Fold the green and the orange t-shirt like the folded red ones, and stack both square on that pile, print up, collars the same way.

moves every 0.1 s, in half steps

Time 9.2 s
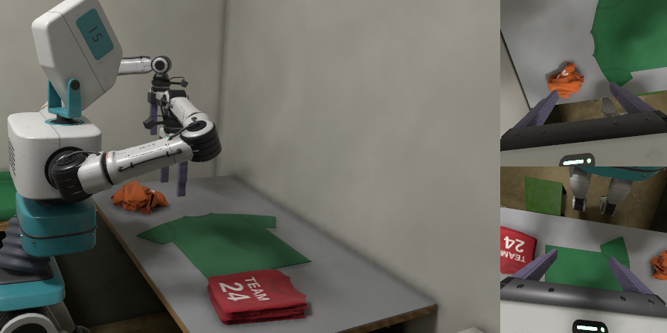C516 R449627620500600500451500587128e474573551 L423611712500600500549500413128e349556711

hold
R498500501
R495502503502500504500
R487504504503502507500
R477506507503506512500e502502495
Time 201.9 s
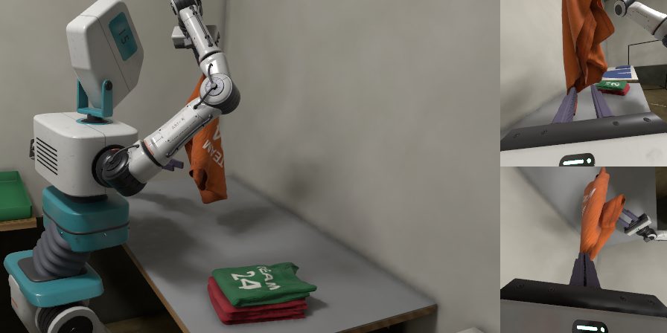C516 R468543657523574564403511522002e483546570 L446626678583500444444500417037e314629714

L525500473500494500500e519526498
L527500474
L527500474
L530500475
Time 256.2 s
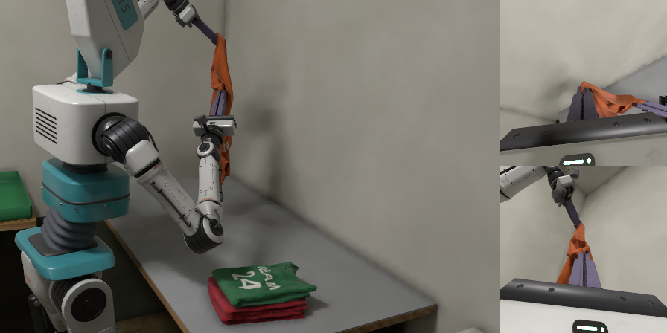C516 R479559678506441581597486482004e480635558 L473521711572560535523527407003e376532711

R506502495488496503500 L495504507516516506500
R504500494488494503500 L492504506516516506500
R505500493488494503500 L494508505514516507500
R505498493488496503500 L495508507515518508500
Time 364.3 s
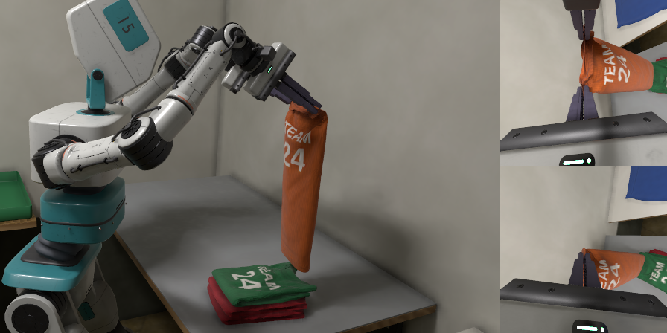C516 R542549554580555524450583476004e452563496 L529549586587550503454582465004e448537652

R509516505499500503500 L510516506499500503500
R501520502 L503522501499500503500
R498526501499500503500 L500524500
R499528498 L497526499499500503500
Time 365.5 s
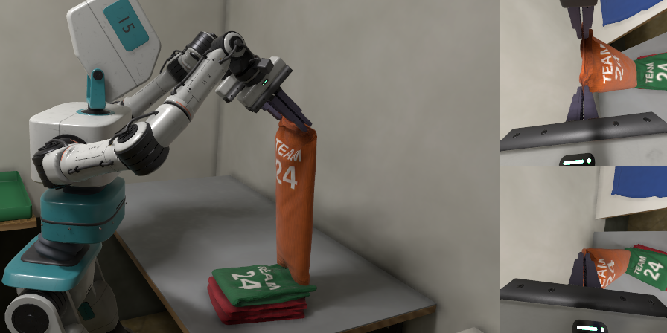C516 R536560551573565523441576473004e450565492 L523560584579561503444575464004e449538651

R465508488498500510500 L466508485501500511500
R467508487498500510500 L470508488500500509500
R470510488498500510500 L471510490498500510500e492494493
R472512489498500510500 L472512489498500510500
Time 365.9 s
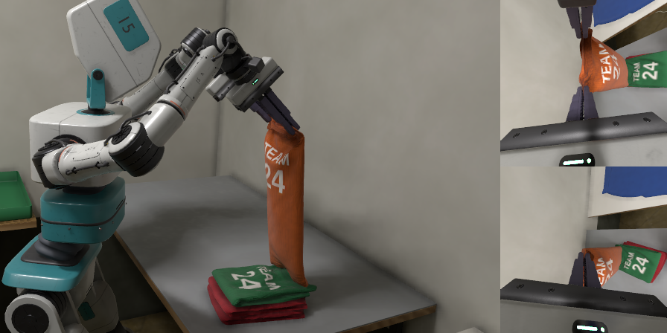C516 R529562548568570522436571472004e448565490 L516561581575567503439570464004e448538649

R475512490495500509500 L472512489498500510500
R475514490495500509500 L475514490498502510500
R475514490497500508500 L476516492497502508500
R478514491498500510500 L476516492497502508500
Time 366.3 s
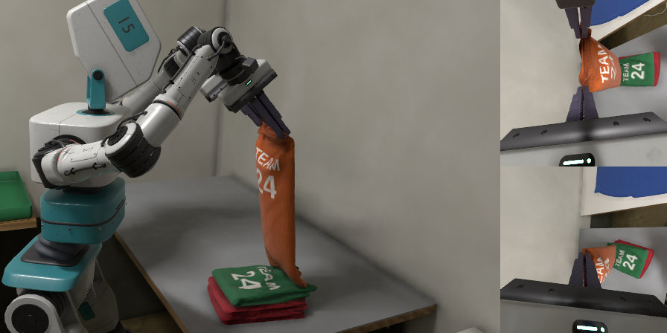C516 R523564546564574520432567470004e447565488 L511565579570571501434566463004e448538648

R478516491498500510500 L476514492497500508500
R479516492497500508500 L479514492497500508500
R479516492497500508500 L480516492497502508500
R480514492497500508500 L480516492497502508500
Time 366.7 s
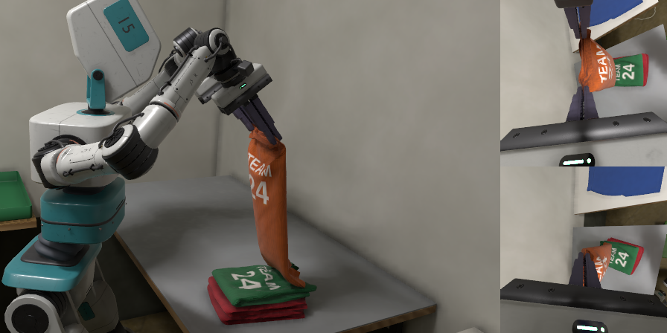C516 R518568544559579519428562469004e446566487 L506568577566575499430561463004e449538648

R481514493496500506500 L481514493497500508500
R481514493496500506500 L481514493497500508500
R486514493496500506500 L484514494498502505500
R491508495 L492508497
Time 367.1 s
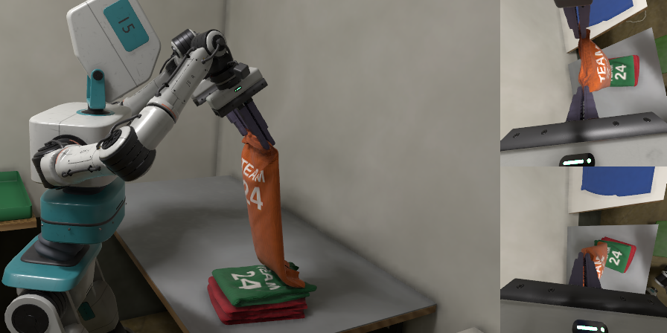C516 R515571543555582517425558468004e445566486 L502571575562578497427557462004e449539649

L497502499
hold
hold
hold
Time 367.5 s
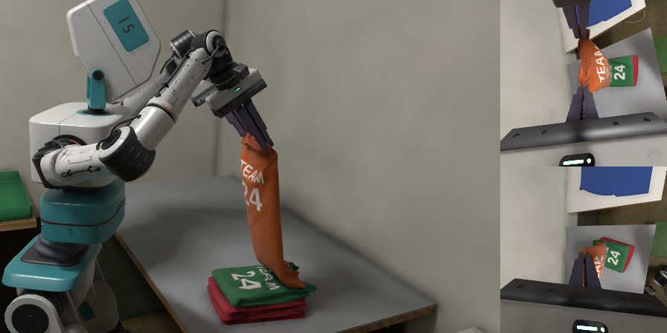C516 R514571542555582516425557468004e445566486 L501571575562578497427557462004e450539649

hold
hold
hold
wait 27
R495508498499500503500 L495506498499500503500
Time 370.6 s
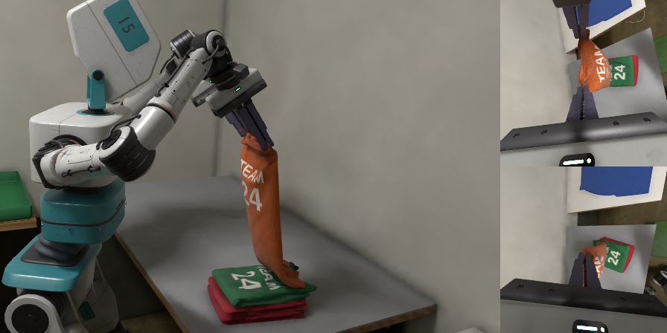C516 R514571542555582516425557468004e445566486 L502571575562578497427557462004e450539649

R487514495498500505500 L487512495498500505500
R484516494499502507500 L483516493499500507500
R484516494499502507500 L481516493499500507500
R482520495499500507500 L482518495500500509500
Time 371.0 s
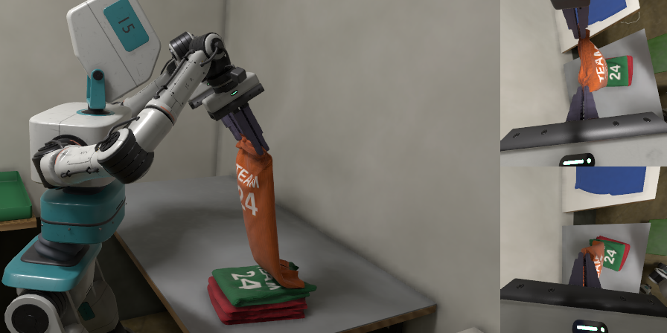C516 R511574541552584515422554468004e444567485 L498574574559581496425553462004e450540648

R481520493498500510500 L482520495498502510500e501500502
R483520493498500510500 L483520493497502508500e501500502
R482520495499500507500e489498490 L481520493499500507500
R481522493497500508500e489498490 L481522493500500509500
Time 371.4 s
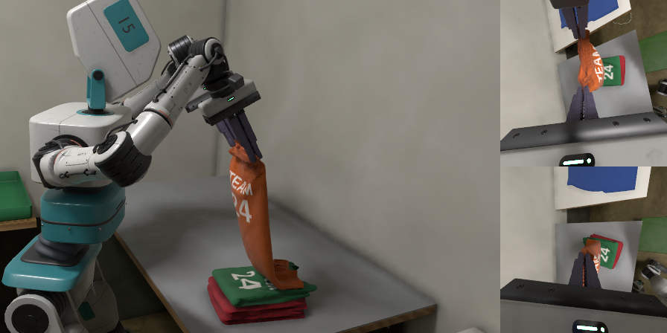C516 R508579540547587514419549467004e443568483 L495579573554584495421548462004e451541648

R481522493498500510500e489498490 L480522492498500510500
R481524493498500510500e486498489 L481524493498502510500
R481524493499500507500e489502490 L481524493498502510500
R481524493499500507500e491506491 L481524493497500508500
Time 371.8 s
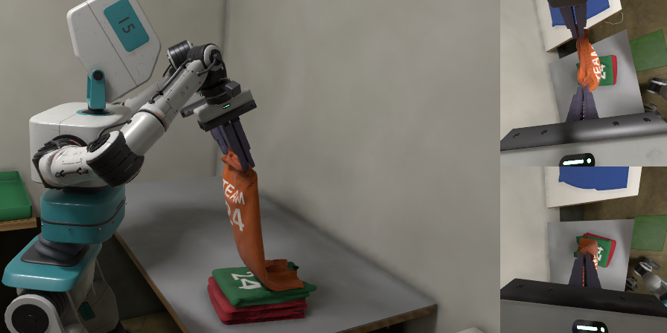C516 R503584539542590513416543466004e440568481 L490584571548588494418542462004e452543648

R481526493498500510500 L481524493499500507500
R481526493498500510500 L484526494500502509500
R484526494500500509500 L483526493500500509500
R484526494499500507500 L481528493497500508500
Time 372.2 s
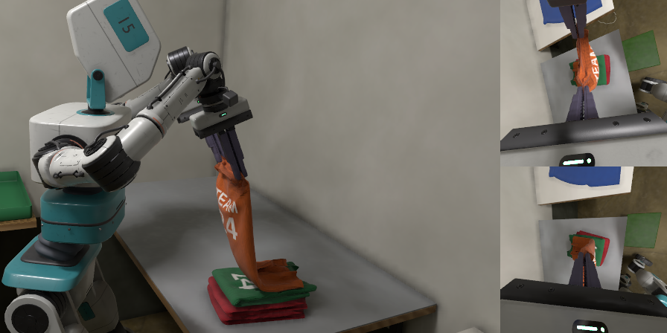C516 R500590537536593512414538466004e439570479 L487589569543590493416537461004e454545647

R481528493497500508500 L481528493497502508500
R481528493497500508500 L484526494498502510500
R484526494498500510500 L484526494500500509500
R487526495500500509500 L486528493499500507500
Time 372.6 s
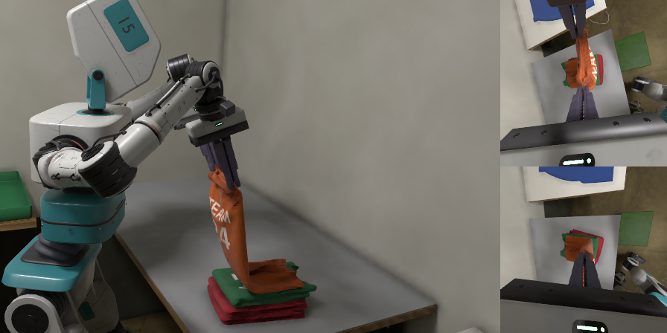C516 R496596536530595511412532466004e438572478 L483595568537592492413531462004e456548647

R487528495500500509500 L487528495499500507500
R489526496499498507500 L488526497499500507500
R489526496497498508500 L489526496499502507500
R490526498497500508500 L490526498497502508500
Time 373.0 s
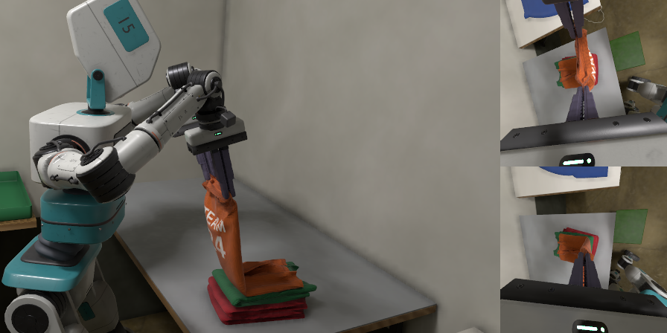C516 R493601535525596510410527465004e438575477 L480601567533594491412527462004e458551647

R492526497496500506500 L492526497497500508500
R492524497496500506500 L493524499499500507500
R492524497498500505500 L492524497499500507500
R495524498498500505500 L493524499499500507500
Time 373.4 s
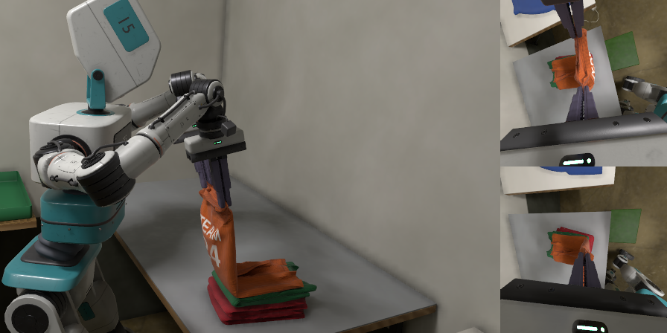C516 R491607534520598508409522464004e438577476 L478607567528596489410522462004e460554648

R495524498498500505500 L495524498499502507500e506508504
R495522498498500505500 L495522498498502505500
R495518498498500505500 L496518500498500505500
R497512499
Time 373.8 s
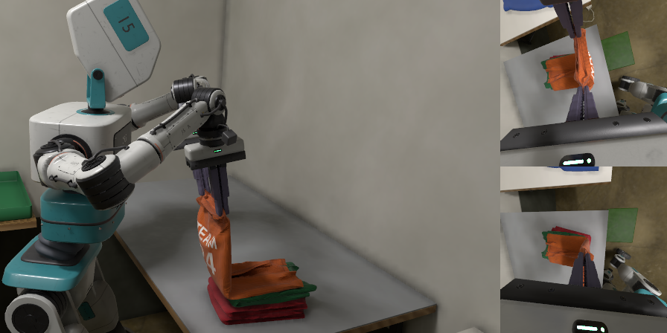C516 R490612534517598507408518464004e438578476 L477612566523597488409517462004e461556649

L500504500
R500500500
hold
hold
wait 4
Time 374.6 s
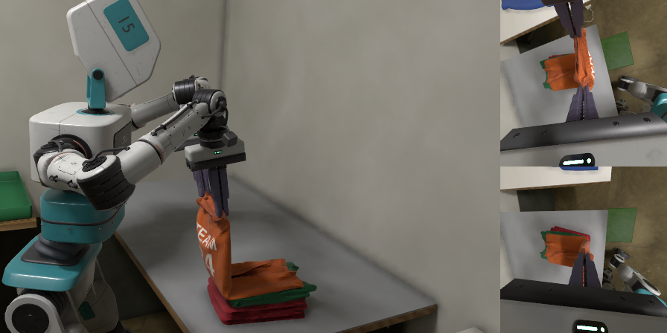C516 R490612534516598507408518464004e438578476 L477612566523597488409517462004e461557649

R508500503499500503500 L508500503
R517502507 L517502507501500502500
R520504510 L522502509
R520504510498500501500 L522502509499500503500
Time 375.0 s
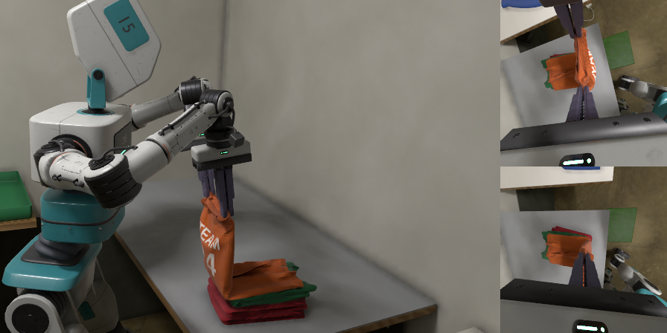C516 R494613536515599506408516464004e441578478 L481613568522597489409516462004e462558649

R521502508 L520502510
R521504508499500503500 L520504510499500503500
R522506509 L522506509
R522506509499500503500 L525506510501500502500
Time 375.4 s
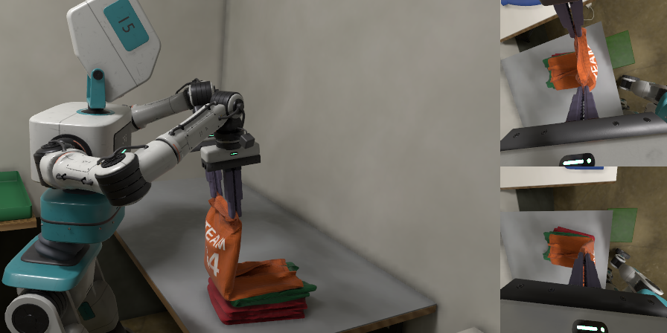C516 R499614538513599506408514464004e444578481 L486614570520597488409515462004e463560651

R524506508e514492515 L525506510501502502500
R525506510498500501500 L523506511
R525506510498500501500 L523506511499500503500
R525506510 L525506510500500504500
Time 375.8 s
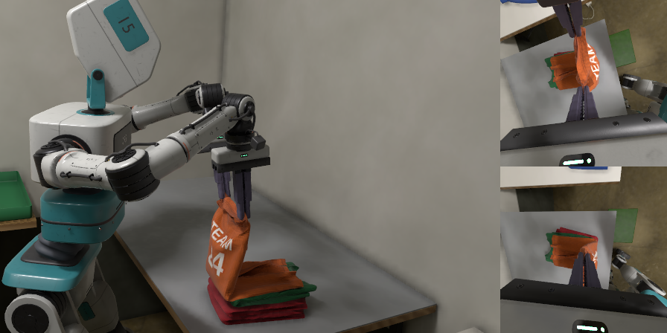C516 R503615539512599505408513463004e448577485 L490615572519597488408513463004e464562653

R525508510499500503500 L525508510
R525510510 L525510510501500502500
R525510510498500501500 L526510512
R525510510498500501500 L528512511499500503500
